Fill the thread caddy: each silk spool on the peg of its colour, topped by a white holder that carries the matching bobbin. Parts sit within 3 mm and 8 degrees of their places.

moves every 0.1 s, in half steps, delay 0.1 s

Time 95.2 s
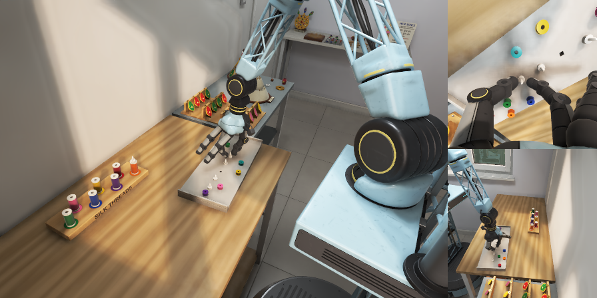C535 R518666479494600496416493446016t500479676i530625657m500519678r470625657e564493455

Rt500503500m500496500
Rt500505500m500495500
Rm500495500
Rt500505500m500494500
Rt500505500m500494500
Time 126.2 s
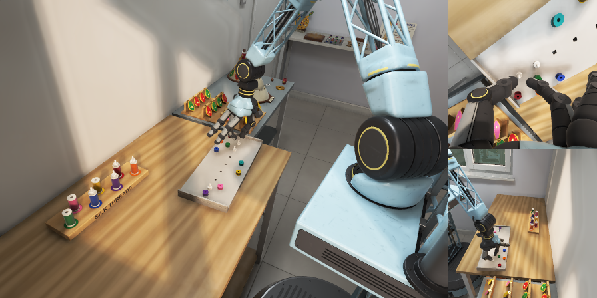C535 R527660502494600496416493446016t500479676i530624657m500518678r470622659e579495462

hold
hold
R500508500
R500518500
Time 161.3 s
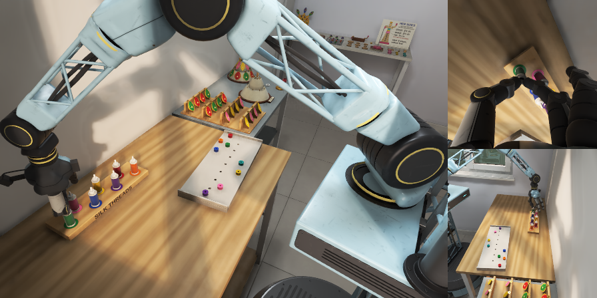C535 R400652387496599510458489590003t500485675i530594676m500511678r470594676e494513367

Rt500497500m500502500
Rt500492500i500509496m500508499r500509496
Rt500486500i500519489m500513499r500519489
Rt500490501i500520489m500510500r500520488
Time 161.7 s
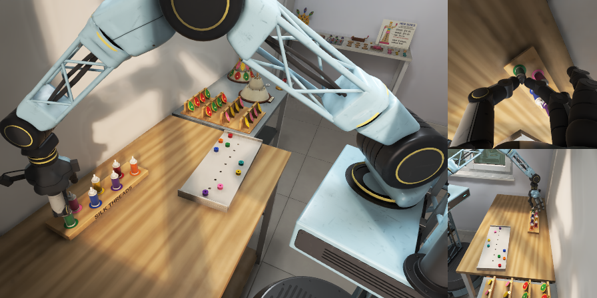C535 R400652387496599510458489590016t500478675i530602673m500518677r470602673e494513367

Rt500495501i500518488r500518488
Rt500500501i500513490r500512491
Ri500506495r500509493
R500492500i500507494
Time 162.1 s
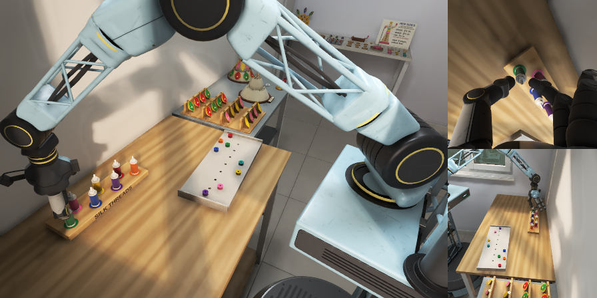C535 R400652387496599510458489590026t500474676i530618663m500523678r470621660e494513367

R500482500t500501500i500505496
R500476500i500504496r500501499
R502478501r500501499
R509486504500498500500
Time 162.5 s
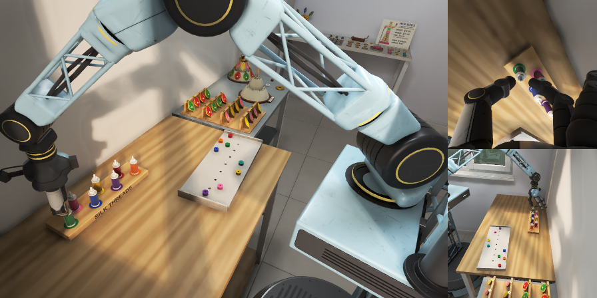C535 R400648387496599510458489590026t500474676i530623658m500523678r470624657e495511367

R523496508500496500500
R544498517499494498500
R565498526499490498500
R582498534498486499500
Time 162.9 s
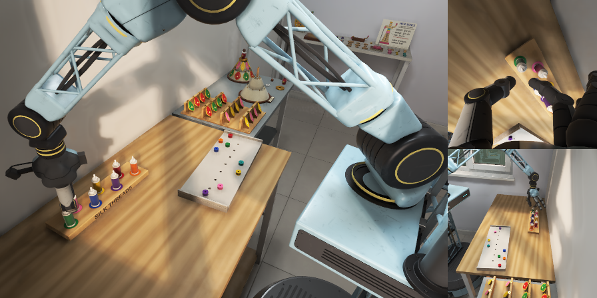C535 R408648391496599510454489588026t500474676i530624657m500523678r470625657e499505370

R593498539498486499500
R600500540498486499500
R602500539498484499500
R600498540497484497500
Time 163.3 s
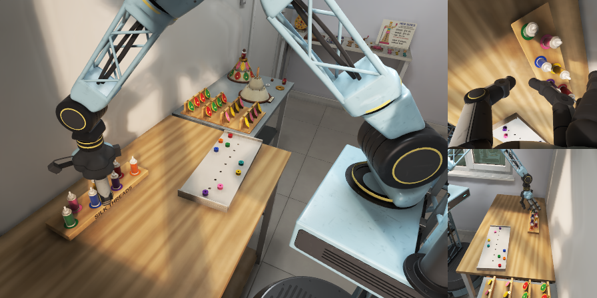C535 R429648399495600508444491582026t500474676i530625657m500523678r470625657e509494377

R600498540497486497500
R599500538497486497500
R600500540497484497500
R598500540497484497500
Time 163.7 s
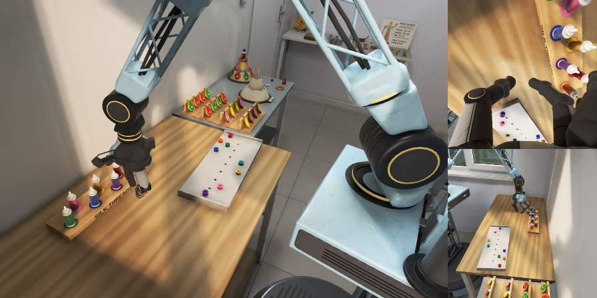C535 R450648407496600505435493576026t500474676i530625657m500523678r470625657e519485386

R598498540497486497500
R599498538497486497500
R600502540497484497500
R600514540497484497500
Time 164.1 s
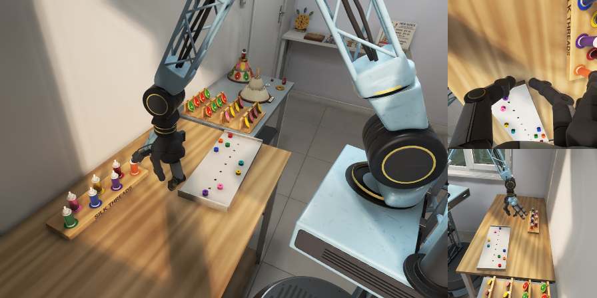C535 R471648415496600503426495568026t500474676i530625657m500523678r470625657e530479395

R598528540499486496500
R590550536499486496500
R578566529499488496500
R556560522499492496500
